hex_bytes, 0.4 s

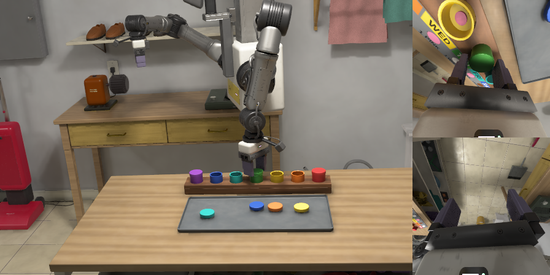R -332 432 2343, 0 100 0, -18 0 98, 94. L 107 687 1620, 0 100 0, -73 0 -69, 51. Base. Camera 763, -3 33 94, 100 8 0

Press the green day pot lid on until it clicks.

8008008008008008000008407FF781800800800CFE800800800
